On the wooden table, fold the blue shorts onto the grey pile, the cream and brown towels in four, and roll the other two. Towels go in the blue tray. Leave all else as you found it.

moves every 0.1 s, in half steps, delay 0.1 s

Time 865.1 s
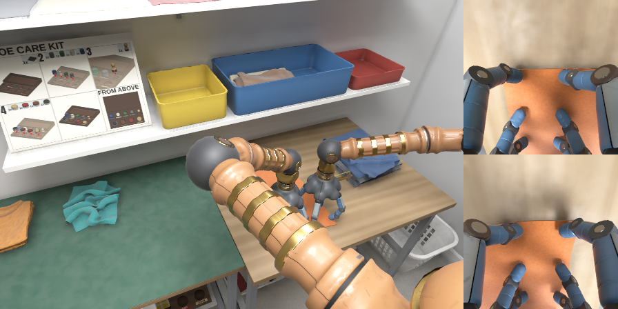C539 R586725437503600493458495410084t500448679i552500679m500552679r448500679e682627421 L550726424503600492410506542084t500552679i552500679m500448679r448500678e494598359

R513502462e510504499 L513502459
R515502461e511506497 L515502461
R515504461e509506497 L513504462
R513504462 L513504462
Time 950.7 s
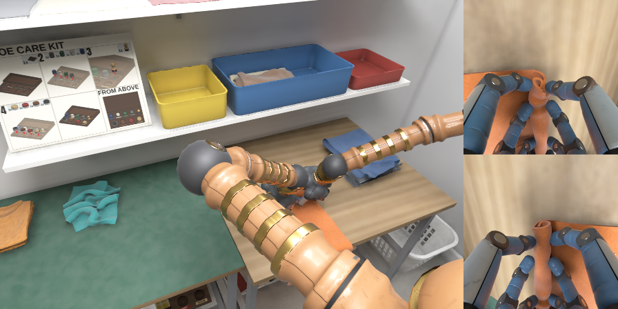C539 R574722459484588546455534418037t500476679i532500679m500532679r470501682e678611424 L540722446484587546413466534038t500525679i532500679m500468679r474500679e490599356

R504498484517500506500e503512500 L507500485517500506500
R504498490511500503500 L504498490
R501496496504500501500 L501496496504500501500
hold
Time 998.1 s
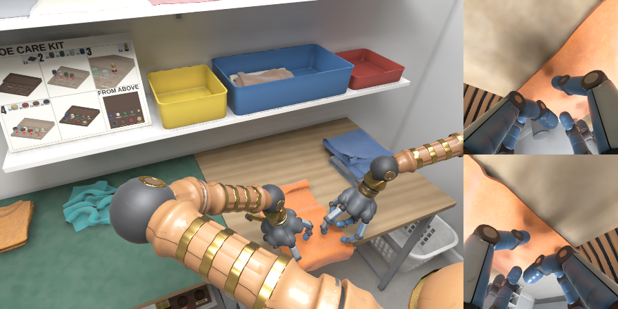C539 R598722414468594488534499406055t500463679i480500642m500537679r438500679e715612417 L552722397532594511466501594055t500537679i480500642m500463679r438500679e467597329

R500516497 L501516499
hold
hold
hold
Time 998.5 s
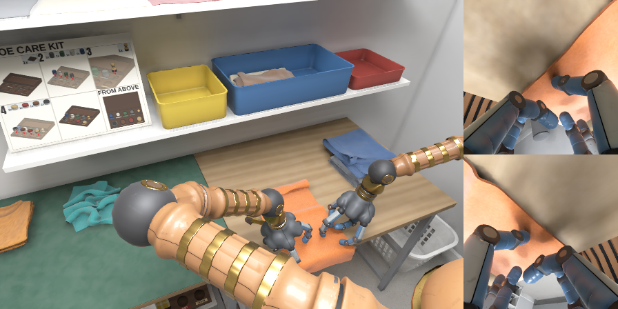C539 R598726414468594488534500406055t500463679i480500642m500537679r438500679e715614417 L552726397532594511466501594055t500537679i480500642m500463679r438500679e468600329

R501500499 L500500497
R501502499 L500502497
hold
L501500499
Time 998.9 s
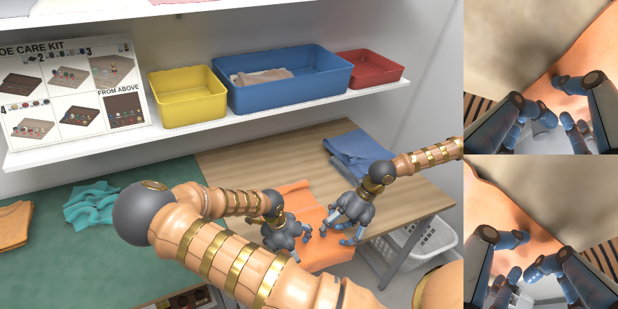C539 R598726414468594488534500406055t500463679i480500642m500537679r438500679e715614417 L552726397532594511466500594055t500537679i480500642m500463679r438500679e468600329

hold
hold
L501500499
R500502497 L501502499
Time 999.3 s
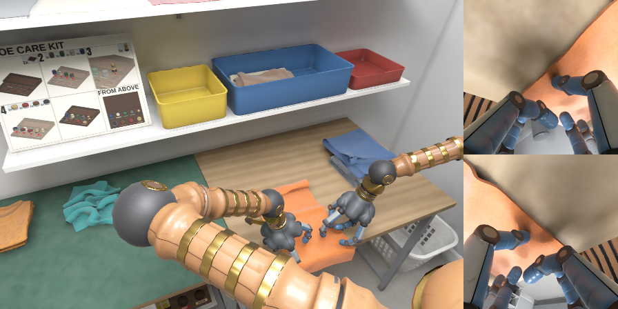C539 R598726414468594488534500406054t500463679i480500642m500537679r438500679e715614417 L552726397532594511466500594055t500537679i480500642m500463679r438500679e468600329

hold
hold
L501502499
L501504499
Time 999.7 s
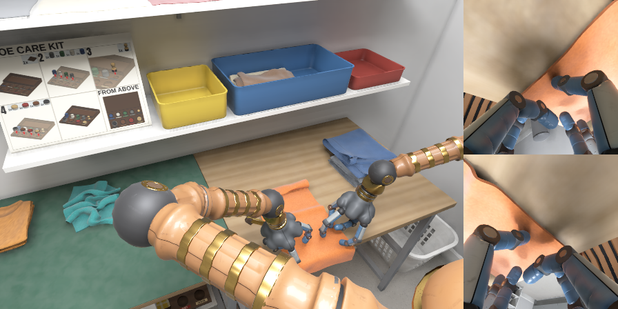C539 R598726414468594488534500406054t500463679i480500642m500537679r438500679e715614417 L552726397532594511466500594055t500537679i480500642m500463679r438500679e468600329

hold
hold
Lt500489501m500507501
hold
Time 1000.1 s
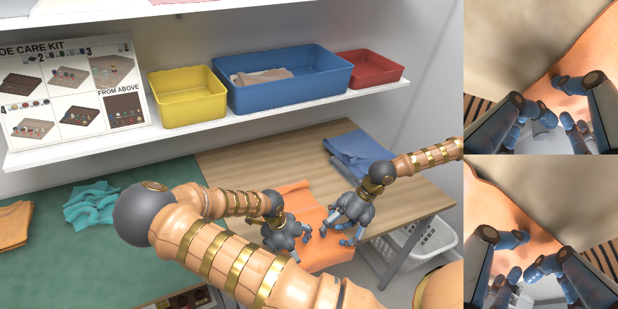C539 R598726414468594488534500406054t500463679i480500642m500537679r438500679e714614417 L552726397532594511466500594055t500537679i480500642m500463679r438500679e468600329

Lt500488500m501507501
Lt500493499m501508500
Lm501509499
hold
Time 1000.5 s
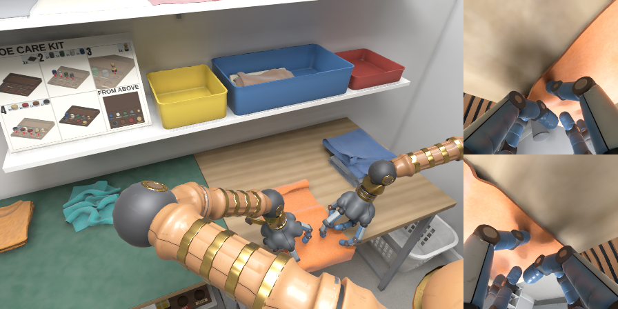C539 R598726414468594488534500406054t500463679i480500642m500537679r438500679e715614417 L552726397532594511466500594035t500524679i480500642m499470680r438500679e468600329

hold
hold
hold
Rt500510501m500493501
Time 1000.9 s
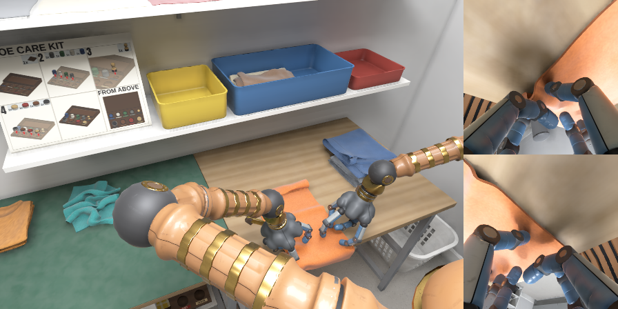C539 R598726414468594488534500406054t500463679i480500642m500537679r438500679e715614417 L552726397532594511466500594026t500522679i480500642m499477679r438500679e468601329

hold
Rt500512500m500493501
R501502499t500508499m501492500
Rm501491499
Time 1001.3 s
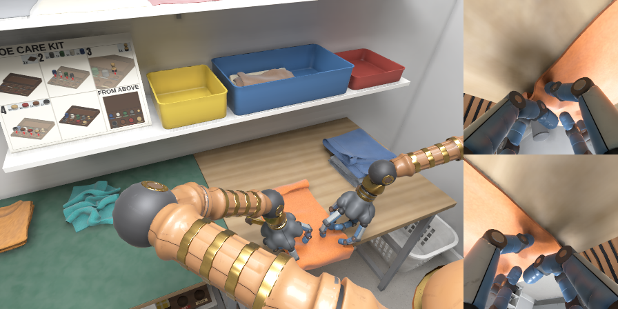C539 R598726414468594488534500406039t500473680i480500642m499531680r438500679e715614417 L552726397532594512466500594026t500522679i480500642m499477679r438500679e468600329

hold
hold
hold
hold
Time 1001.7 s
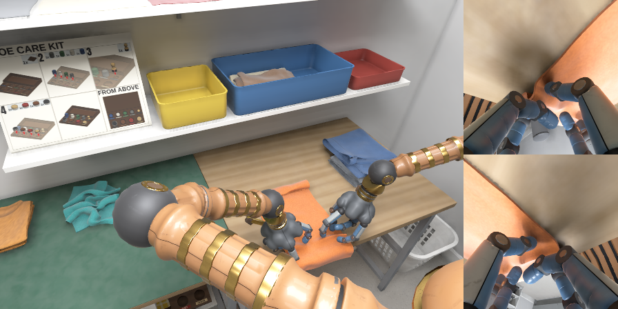C539 R598726414468594488534500406026t500478679i480500642m499523679r438500679e715614417 L552726397532594512466500594026t500522679i480500642m499477679r438500679e468600329

Lt500489499m501507500
Lt500486497m501511496
Lt500484495m501512495
Lt500481491m501513494
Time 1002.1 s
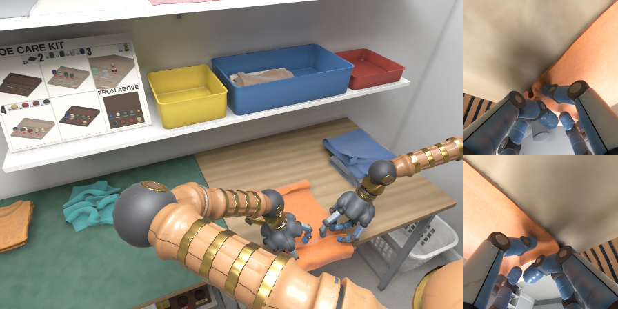C539 R598726414468594488534500406025t500478679i480500642m499523679r438500679e715614417 L552726397532594512466500594013t500514678i480500642m499482679r438500679e468600329

Lm501512494
Lm501512494
hold
hold
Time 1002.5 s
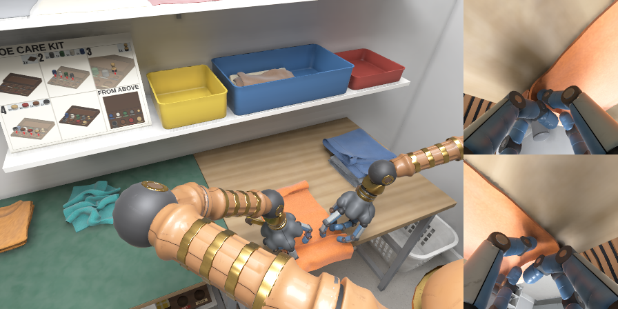C539 R598726414468594488534500406025t500478679i480500642m499523679r438500679e715614417 L552727397532594511466500594003t500506676i480500642m499483678r438500679e468601329

hold
Rt500511499m501493500
Rt500514497m501489496
Rt500516495m501488495
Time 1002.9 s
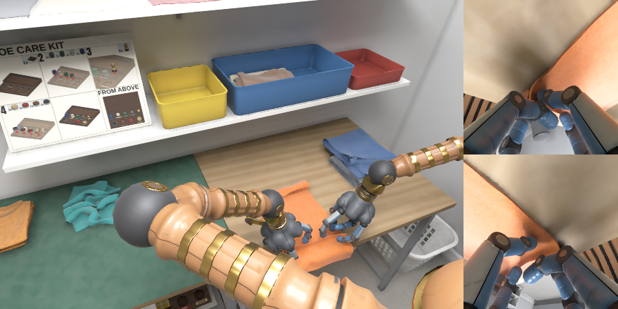C539 R598726414468594488534500406022t500480679i480500642m499522679r438500679e715614417 L552727397532594511466500594003t500506676i480500642m499483678r438500679e468601329

Rt500519491m501487493
Rm500488494
hold
hold
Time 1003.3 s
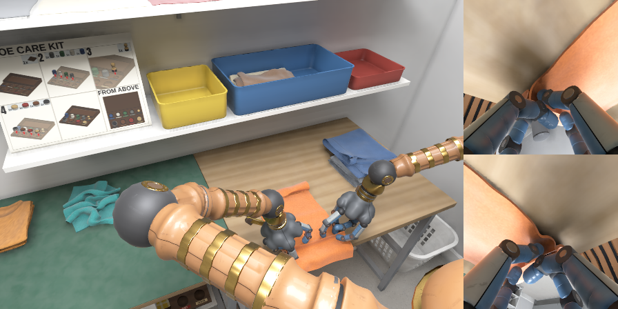C539 R598726414468594488534500406002t500494676i480500642m500515677r438500679e715614417 L552727397532594511466500594003t500506676i480500642m499483678r438500679e468601329

hold
hold
hold
hold
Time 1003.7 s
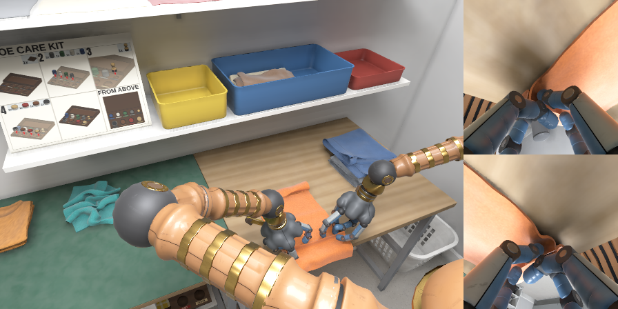C539 R598726414468594488534500406002t500494676i480500642m500516677r438500679e715614417 L552727397532594511466500594003t500506676i480500642m499483678r438500679e468601329

hold
hold
R500478500504500501500 L501478501503500503500
R500456503506500503500 L501456504506500503500
R500446503506500503500 L503446506507500502500
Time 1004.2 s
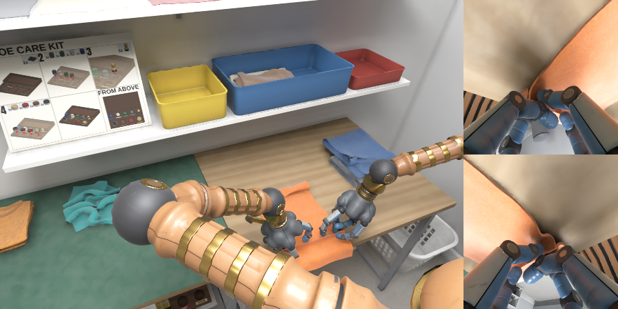C539 R598723414467594490534502406002t500494676i480500642m500516677r438500679e715613417 L552723398531594513466499594003t500505676i480500642m499483678r438500679e468599329

R499448504506500503500 L501448507507500502500
R496454513506498500500 L497454514506500503500
R491460523504498501500 L494460520504500501500e504476501
R490464524504500501500e494480503 L493464524504500501500e506478503
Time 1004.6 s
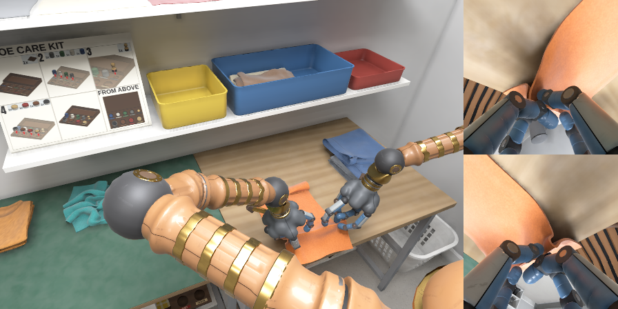C539 R597712417466594494534506406002t500494676i480500642m500515677r438500679e717606417 L552713400530594517466494594003t500505676i480500642m499483678r438500679e467592327

R493464524504500501500e493476504 L493464524504500501500e503482500
R491462523504500501500e494478503 L490462524504500501500e501482499
R491462523504500501500e496484504 L491462523504500501500e501482499
R491464523504500501500e496484499 L493462524504500501500e504486504
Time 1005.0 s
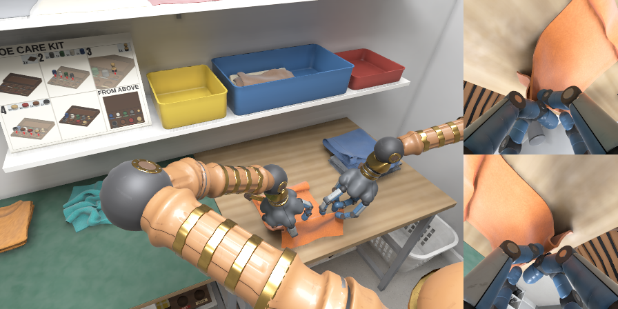C539 R595704423465594497534510406002t500494676i480500642m500515677r438500679e717601417 L550705407529594520466490594003t500505676i480500642m499483678r438500679e467586327

R493464524506500503500e496484499 L493464524504500501500e504490504
R493464524e496482504 L493466524504500501500e503486500
R491464525504500501500 L493464524506500500500e504486501
R488464528506500503500 L491464528506500500500
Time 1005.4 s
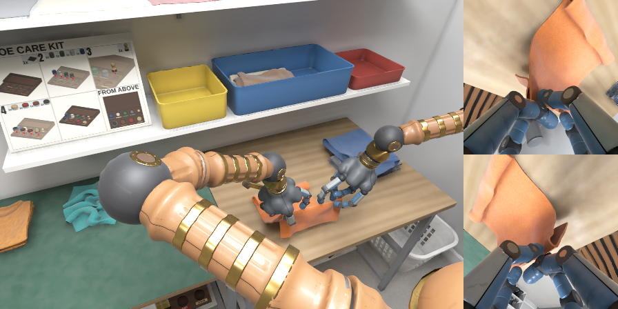C539 R593697429464593499534513407002t500494676i480500642m500515677r438500679e717596417 L548697412528593523466487593003t500506676i480500642m499483678r438500679e468582326

R487466532506500503500 L490470530504500501500
R487468535504500501500 L487472532506500503500
R488468537504500501500 L488470534506500503500
R488468537507502502500 L490470532506500503500e507494510
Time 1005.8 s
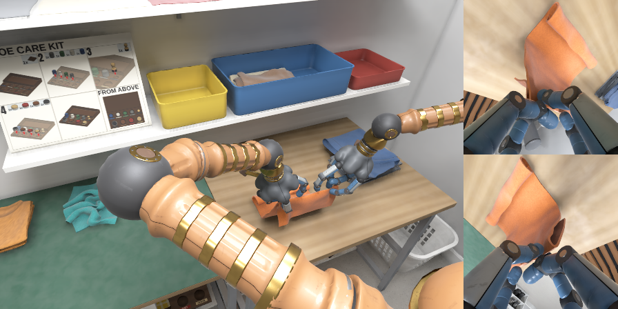C539 R590689437463593503534516407002t500494676i480500642m500515677r438500679e715593418 L545690420527593526467483593003t500506676i480500642m499483678r438500679e468579326

R487468535507500502500 L490470532507500502500e508496511
R487468535506500503500 L488470531507500502500e507498510
R488468537506500503500 L487472532506500503500e506498509
R488466537507500502500 L487470532506500503500e507498510
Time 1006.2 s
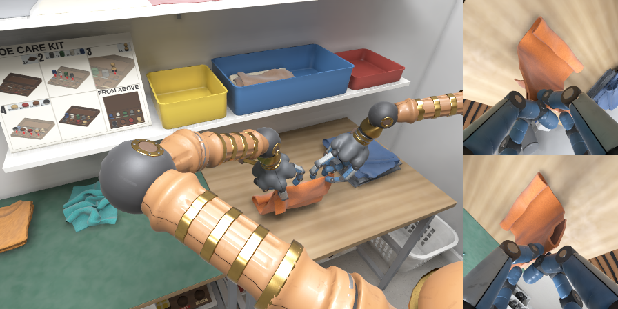C539 R587682445461592507533521408002t500493676i480500642m500515677r438500679e713591418 L542683428525592530467479592003t500506676i480500642m499483678r438500679e469577327

R487468535507502502500 L488472534507500502500e507500510
R485474537506500503500 L488478534507500502500e507504513
R487480538506500503500 L487484535506498503500e507510516
R487484541506500503500 L487484538506498503500e508510517
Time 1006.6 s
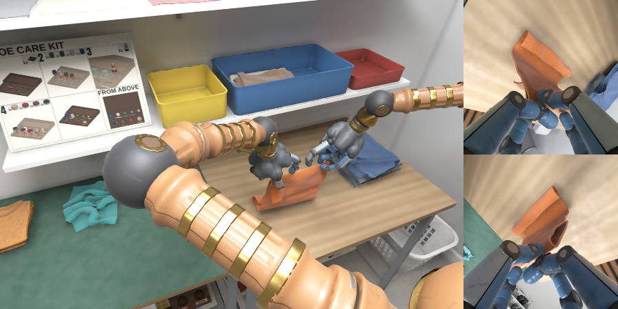C539 R584676454460591511533525409002t500493677i480500642m500515677r438500679e711588419 L539678436524591534468475591003t500506676i480500642m499483678r438500679e471576329

R487486538506500503500 L490486538507500502500e508512517
R485484537508500503500 L488486537507500502500e508512517
R487484535 L488486534507500502500e508510517
R494490520504502501500 L493490518
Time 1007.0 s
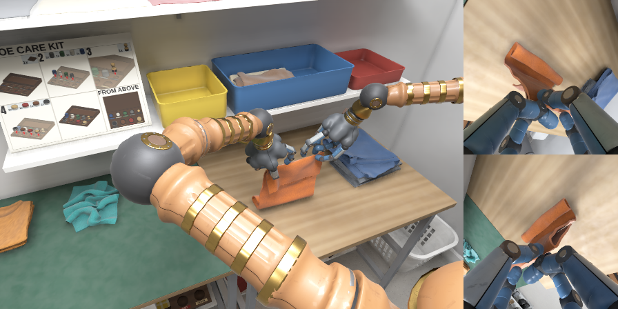C539 R580673464458590514533530410002t500493677i480500642m499515677r438500679e707589420 L536676445523590538468470590003t500506676i480500642m499484678r438500679e472577331

R499496504 L499496504
hold
hold
hold
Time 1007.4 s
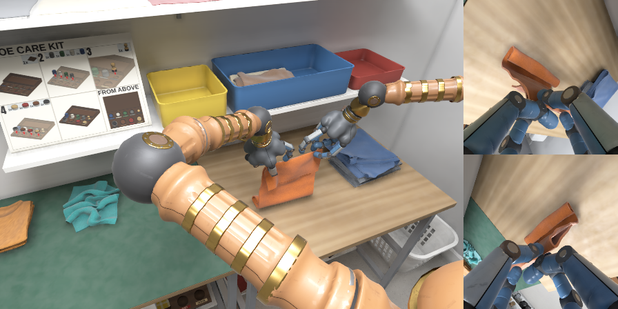C539 R580672466458589516532531410002t500493677i480500642m499515677r438500679e706588420 L535675447523589539468469590003t500506676i480500642m499484678r438500679e472577332

hold
hold
hold
hold
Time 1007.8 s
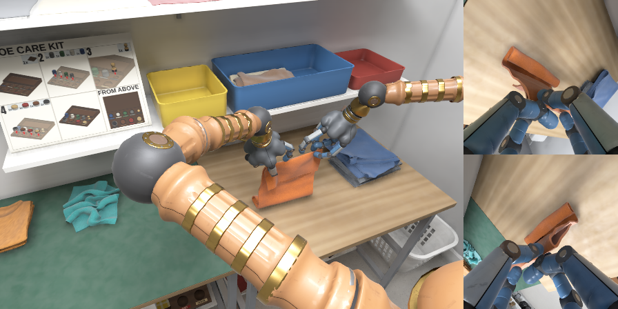C539 R580672466458589516532531410002t500493677i480500642m499515677r438500679e706588420 L535675447522589539468469590003t500506676i480500642m499484678r438500679e472577332

hold
hold
hold
hold
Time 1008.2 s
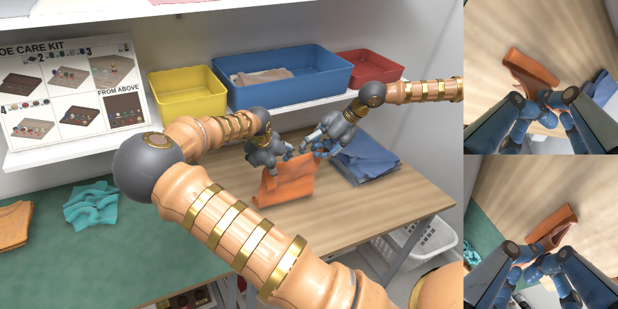C539 R580672466458589516532531410002t500493677i480500642m499515677r438500679e706588420 L535675447522589539468469590003t500506676i480500642m499484678r438500679e472577332

hold
hold
hold
hold
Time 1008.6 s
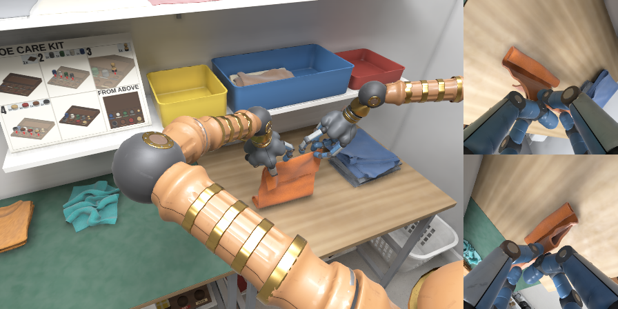C539 R580672466458589516532531410002t500493677i480500642m499515677r438500679e706588420 L535675447522589539468469590003t500506676i480500642m499484678r438500679e472577332

hold
hold
R500490500508498503500 L499492501508500503500
R500482503517500506500 L499486504517500506500
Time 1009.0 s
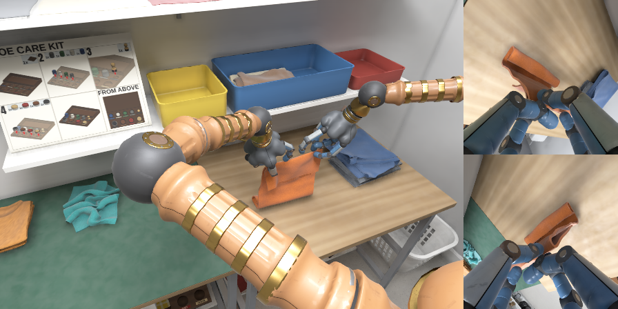C539 R580672466458589517532532411002t500493677i480500642m499515677r438500679e706588420 L535675447522589540468468589003t500506676i480500642m499484678r438500679e472577332

R500480503518500507500e511484494 L500484503518500507500
R500482506520500506500e507488496 L499486504518500507500
R496492513521500507500e504500499 L494494514521500507500
R490502521521500507500e500518503 L491504523521500507500m501513494
